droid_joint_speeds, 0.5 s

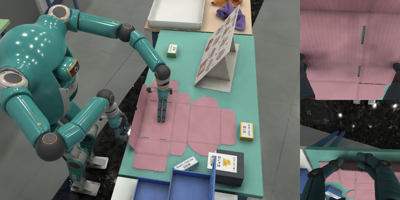R joints 82 63 -77 122 70 -78 -15, 422 -170 67, 19 -1 -98, -8 100 -3, 32, tips 0 -25 146, 12 24 146, -12 24 146. L joints 84 28 -73 60 79 -79 -41, 568 72 -4, 1 -1 -100, -1 100 -1, 126, tips 0 102 125, 12 -103 128, -12 -102 128. Torso joints 466. Base. Camera 750 -878 1139, -17 64 -75, 98 19 -6

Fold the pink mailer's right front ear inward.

[-0.01, -0.06, -0.18, -0.04, -0.36, 0.15, -0.47, 0.69, 0.000, -0.009, 0.000, 0.000, 0.009, 0.000, 0.000, 0.009, 0.000, 0.00, 0.00, 0.00, 0.00, 0.00, 0.00, 0.00, 0.00, 0.000, 0.000, 0.000, 0.000, 0.000, 0.000, 0.000, 0.000, 0.000, 0.000, 0.000, 0.000, 0.000]
